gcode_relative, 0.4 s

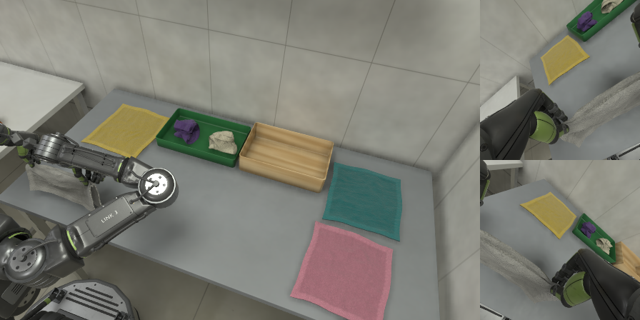R 347 -108 157, -17 1 -99, 99 -1 -17, 1, tips 16 30 124, 21 47 124, 4 46 124, -13 47 122, -28 50 109. L 350 104 160, -18 0 -98, -98 1 18, 2, tips 15 -33 125, 21 -50 126, 2 -48 125, -13 -47 122, -28 -49 110. Base. Camera -123 -739 972, 64 18 -74, 31 -95 3

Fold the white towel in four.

T1 G91 G1 X-14.5 Y0.3 Z-24.6 A-0.1 B4.3 C-0.1 S0.0
T2 G91 G1 X-14.6 Y-0.3 Z-24.2 A-0.2 B4.2 C0.0 S0.0
T2 M100 (thumb) 0.0 -1.1 -0.8
